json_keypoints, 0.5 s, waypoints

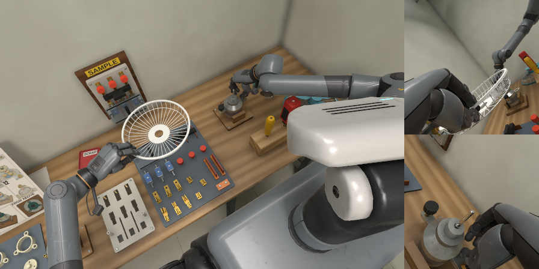R 586 -265 104, 0 0 -100, 94 35 0, 13, tips 21 35 122, 25 64 124, 6 64 123, -13 40 65. L 490 210 230, 24 -64 -73, -25 68 -68, 0, tips 17 -42 123, 24 -54 124, 6 -51 124, -14 -43 57. Base. Camera 58 140 928, 47 -18 -87, -50 -86 -9
{"right": {"points": [586.7, -265.6, 224.3, 570.9, -271.1, 104.3, 602.0, -259.4, 104.2], "thumb": [21.4, 34.7, 121.6], "index": [25.1, 64.4, 124.0], "middle": [5.6, 64.4, 123.2], "ring": [-13.1, 40.0, 65.0]}, "left": {"points": [461.8, 287.0, 317.2, 487.9, 216.8, 222.8, 492.9, 203.2, 236.5], "thumb": [16.8, -42.3, 122.7], "index": [24.1, -53.6, 123.8], "middle": [5.6, -51.0, 124.3], "ring": [-13.6, -43.1, 56.6]}, "base": [0.0, 0.0, 0.000]}

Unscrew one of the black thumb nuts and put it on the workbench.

{"right": {"points": [577.4, -289.7, 222.3, 552.9, -298.7, 102.4, 600.7, -280.7, 102.1], "thumb": [14.3, 18.6, 124.2], "index": [25.6, 67.2, 124.3], "middle": [5.6, 67.6, 124.1], "ring": [-13.1, 40.6, 66.8]}, "left": {"points": [463.4, 284.2, 317.5, 488.6, 214.3, 222.7, 493.7, 200.2, 236.7], "thumb": [26.5, -88.3, 90.6], "index": [21.1, -21.8, 102.0], "middle": [5.6, -23.0, 101.5], "ring": [-13.5, -43.2, 56.7]}, "base": [0.2, 0.0, 0.005]}
